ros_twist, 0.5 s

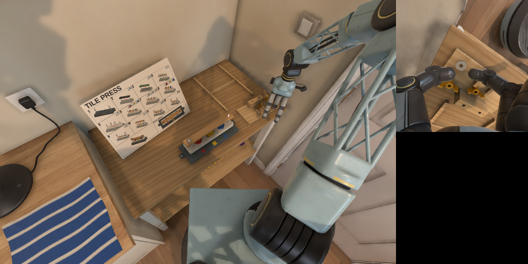R 699 -195 833, -2 1 -100, -92 38 2, 22, tips 0 -24 158, 30 124 157, 0 21 160, -30 123 159. Base. Head 1 59. Camera 8 205 1646, 52 1 -85, 2 -100 0

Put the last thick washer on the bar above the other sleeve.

twist: {linear: {x: 0.003, y: -0.001, z: -0.019}, angular: {x: 0.00, y: 0.00, z: 0.00}}
gripper: {position: 0.022}
thumb: {thumb_x: 0.000, thumb_y: 0.000, thumb_z: 0.000}
index: {index_x: 0.000, index_y: 0.000, index_z: 0.000}
middle: {middle_x: 0.000, middle_y: 0.000, middle_z: 0.000}
ring: {ring_x: 0.000, ring_y: 0.000, ring_z: 0.000}
cmd_vel: {linear: {x: 0.000, y: 0.000}, angular: {z: 0.000}}
head: {pan: 0.00, tilt: 0.00}
